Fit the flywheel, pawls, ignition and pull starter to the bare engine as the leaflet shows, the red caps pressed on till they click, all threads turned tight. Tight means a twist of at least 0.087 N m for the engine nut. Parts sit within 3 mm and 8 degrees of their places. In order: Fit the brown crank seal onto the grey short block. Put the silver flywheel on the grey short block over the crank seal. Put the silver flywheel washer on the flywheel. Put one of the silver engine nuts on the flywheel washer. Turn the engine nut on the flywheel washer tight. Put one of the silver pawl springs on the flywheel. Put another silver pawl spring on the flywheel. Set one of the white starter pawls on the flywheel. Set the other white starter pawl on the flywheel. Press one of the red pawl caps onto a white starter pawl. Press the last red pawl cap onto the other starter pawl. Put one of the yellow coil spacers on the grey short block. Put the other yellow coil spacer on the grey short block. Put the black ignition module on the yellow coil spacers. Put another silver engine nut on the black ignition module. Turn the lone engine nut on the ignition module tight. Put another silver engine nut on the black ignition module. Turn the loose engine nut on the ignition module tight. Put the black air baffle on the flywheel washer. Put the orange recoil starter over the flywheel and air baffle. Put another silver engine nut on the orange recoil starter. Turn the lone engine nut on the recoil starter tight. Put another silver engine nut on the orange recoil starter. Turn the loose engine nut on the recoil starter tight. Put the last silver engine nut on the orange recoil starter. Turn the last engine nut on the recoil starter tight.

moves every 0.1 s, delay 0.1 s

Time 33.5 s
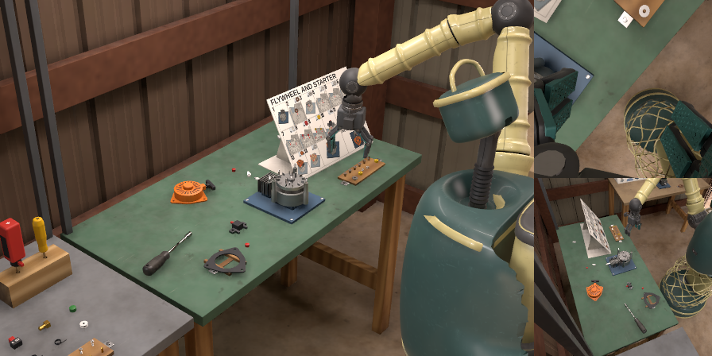C530 R565774766500600499595500470100e666657738

hold
hold
hold
hold
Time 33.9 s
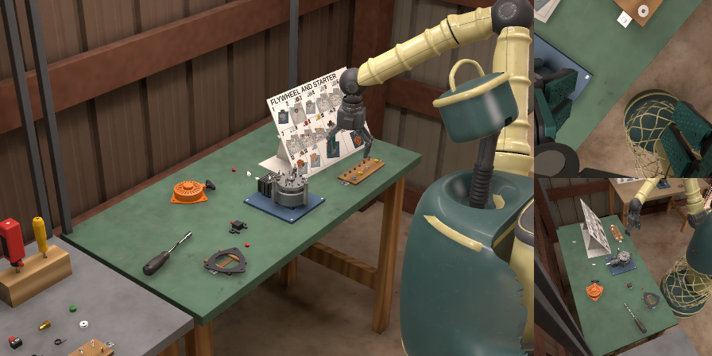C530 R565774766500600499595500470100e666657738

R501499500500499500500
R501499504500494500500
R501500509500487500500
R503504513500478500500e513517521
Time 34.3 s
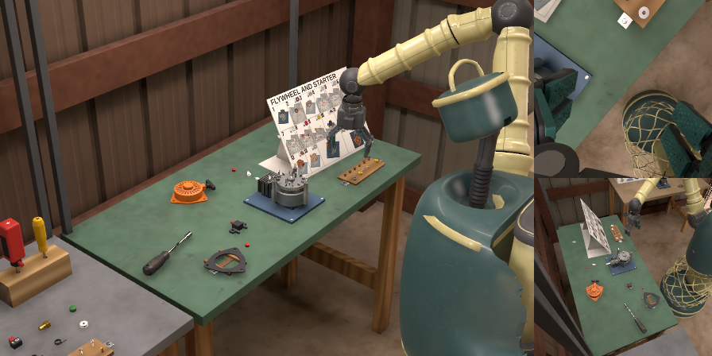C530 R566774767500600499596500474100e667658739

R503508515500470500460e516523528
R504510515500466500460e516525529
R503510514500465501460e515525527
R502510511500465501460e513526525
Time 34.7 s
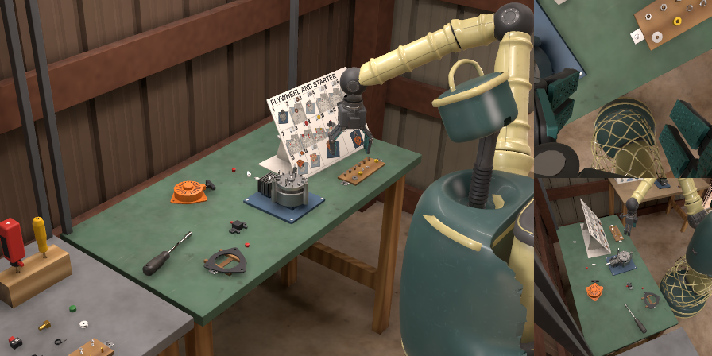C530 R567777774500600499599500515089e673667750

R501509510500465500467e511525523
R502510510500464500500e510525522
R503510510500464500500e511524520
R503510510500465501500e510524518
